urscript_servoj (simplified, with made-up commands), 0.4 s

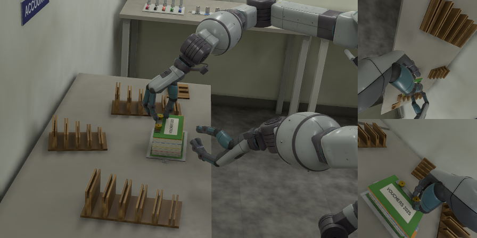R joints 117 44 -98 105 58 -55 51, 788 -94 96, -1 0 -100, 94 35 0, 18, tips 21 38 154, 34 76 155, 9 76 155. L joints 127 68 -126 136 0 -37 -103, 655 165 150, 80 -59 12, -18 -5 98, 22, tips 21 -37 153, 30 -80 155, 6 -79 155. Torso joints 406. Base. Camera 709 1672 907, 1 -91 -42, -100 -5 8
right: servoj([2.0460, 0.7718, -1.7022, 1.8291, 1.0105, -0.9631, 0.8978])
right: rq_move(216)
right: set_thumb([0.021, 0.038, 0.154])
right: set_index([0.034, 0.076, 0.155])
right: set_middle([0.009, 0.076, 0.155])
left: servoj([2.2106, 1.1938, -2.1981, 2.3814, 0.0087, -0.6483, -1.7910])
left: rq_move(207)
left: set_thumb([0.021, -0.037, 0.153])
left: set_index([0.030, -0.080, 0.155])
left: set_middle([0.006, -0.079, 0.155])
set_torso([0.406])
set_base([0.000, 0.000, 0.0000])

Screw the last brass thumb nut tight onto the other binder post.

right: servoj([2.0329, 0.7553, -1.6875, 1.8488, 0.9277, -1.0659, 1.0857])
right: rq_move(231)
right: set_thumb([0.022, 0.042, 0.153])
right: set_index([0.034, 0.072, 0.154])
right: set_middle([0.009, 0.069, 0.155])
left: servoj([2.2102, 1.1946, -2.1979, 2.3815, 0.0079, -0.6474, -1.7904])
